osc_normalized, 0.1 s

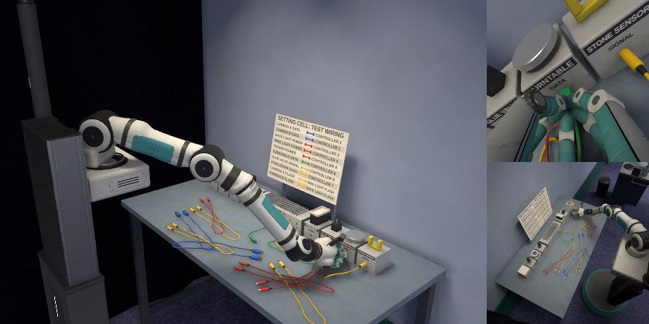R 716 -463 863, 90 3 -43, -43 1 -90, 5, tips 0 -9 145, 10 -4 146, 8 8 146, -8 8 147, -10 -4 146. Base. Camera -459 -1376 1748, 59 73 -34, 78 -62 0

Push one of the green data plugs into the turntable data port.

[-0.016, 0.004, -0.004, 0.000, 0.000, 0.000, 1.00, 0.000, 0.000, 0.000, 0.000, 0.000, 0.000, 0.000, 0.000, 0.000, 0.000, 0.000, 0.000, 0.000, 0.000, 0.000, 0.002, -0.001, 0.001]
